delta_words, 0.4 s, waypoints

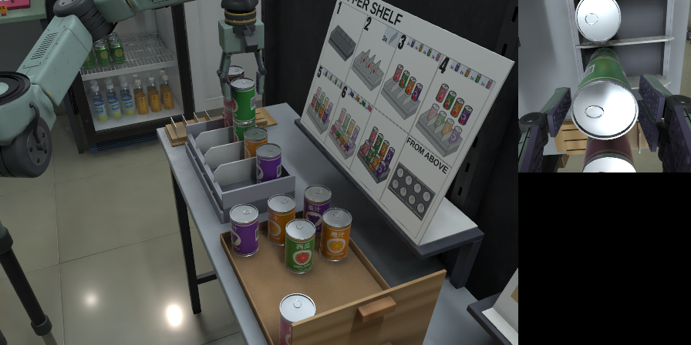R -41 448 929, 0 100 0, -96 0 -29, 64. Base. Camera 655, -1 59 81, 100 1 0

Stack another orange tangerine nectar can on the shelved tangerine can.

R right 1 up 26 near 2 B500500500
